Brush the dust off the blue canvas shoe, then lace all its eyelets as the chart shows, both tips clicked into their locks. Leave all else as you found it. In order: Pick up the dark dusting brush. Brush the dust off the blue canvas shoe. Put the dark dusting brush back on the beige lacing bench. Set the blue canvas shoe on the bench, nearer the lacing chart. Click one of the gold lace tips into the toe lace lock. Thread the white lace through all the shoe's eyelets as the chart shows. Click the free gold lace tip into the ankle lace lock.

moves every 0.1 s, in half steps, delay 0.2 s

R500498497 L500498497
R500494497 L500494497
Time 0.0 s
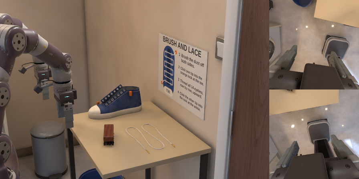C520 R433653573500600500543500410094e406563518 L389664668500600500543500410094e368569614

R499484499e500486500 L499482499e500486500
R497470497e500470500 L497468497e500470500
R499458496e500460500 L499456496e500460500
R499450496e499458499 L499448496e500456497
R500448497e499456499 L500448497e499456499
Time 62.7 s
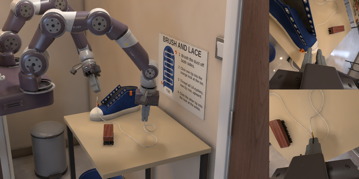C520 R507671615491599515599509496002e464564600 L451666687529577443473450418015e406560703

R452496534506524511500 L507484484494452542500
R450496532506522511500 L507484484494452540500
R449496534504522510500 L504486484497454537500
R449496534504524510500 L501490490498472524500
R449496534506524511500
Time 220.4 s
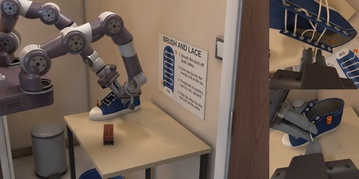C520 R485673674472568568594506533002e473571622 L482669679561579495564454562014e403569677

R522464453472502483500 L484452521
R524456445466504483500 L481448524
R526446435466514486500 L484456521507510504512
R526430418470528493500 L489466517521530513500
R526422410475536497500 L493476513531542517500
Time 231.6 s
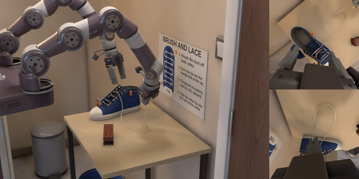C520 R511666648488584553432532434002e475564608 L478655693523597488466497406084e416550688

R568508421476478467500 L500500503498436521500
R568510421476478470500 L500500503500436520500
R568510421476478470500 L499502501503438520500
R570508420473478470500 L499506501506444517500
R568508418472476472500 L499512501506452511500
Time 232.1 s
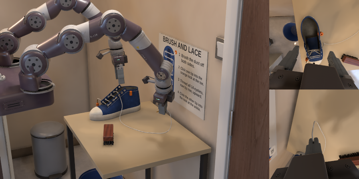C520 R530669626504594535458533416002e477566601 L479655694507600496525494403084e420555685

R567508420473476473500 L499526501503472506500
R568508421472478474500 L497540500
R568508421470478476500 L499544501
R566510424470476476500 L496542501500500500500
R548514444473478481500 L497526500
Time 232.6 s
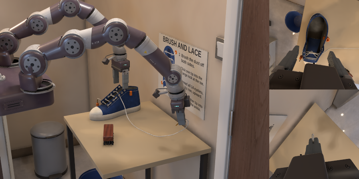C520 R549672604522597514484518403002e480573595 L479662694500600500551500414084e424562684

R527522471477480489500 L497508500500500500460
R493534513484482498500 L496498501500500500460
R461544552494484508500 L496498501500500497460
R446550573497484514500 L497498500499500499460
R446550570498484516500 L497498500500500500490
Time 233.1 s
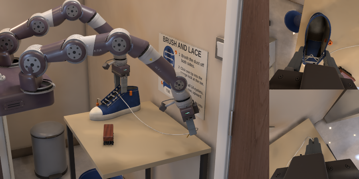C520 R556679597529596501503500400002e483582594 L479667694499600500552501414057e426566684

R460546548500490511500 L497498500501500499490
R477536525503494506512 L497498500501500499490
R489520511501498501500
hold
hold
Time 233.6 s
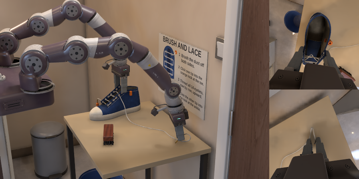C520 R546692610519598503513501401014e483588602 L479667694500600500552500414057e426565684

R497492500
R497476500
R497458500
R497450500
R497452500
